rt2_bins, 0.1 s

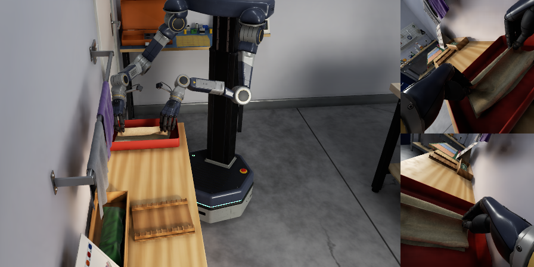R 633 -194 56, 18 21 -96, 92 32 25, 0, tips 15 43 125, 22 53 126, 4 49 127, -12 47 122, -28 49 109. L 539 -28 56, 27 -9 -96, -95 -18 -25, 0, tips 13 -42 124, 21 -51 126, 3 -51 127, -13 -47 121, -28 -49 109. Base. Camera 1896 826 1057, -76 -37 -54, -45 89 1

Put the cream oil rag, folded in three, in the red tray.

0 131 130 124 125 136 128 255 128 128 128 128 128 128 128 128 128 128 128 128 128 128 128 131 130 124 127 135 128 255 128 128 128 128 128 128 128 128 128 128 128 128 128 128 128 128 128 128
